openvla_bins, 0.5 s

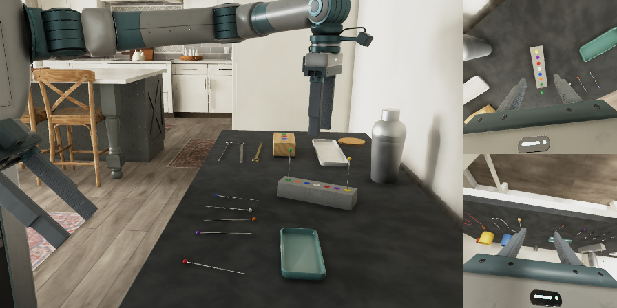R -220 94 558, 70 70 12, 10 -27 96, 74. L 202 -60 916, -1 96 27, -48 24 -84, 74. Camera 369, 0 -96 -27

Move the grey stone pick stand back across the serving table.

done
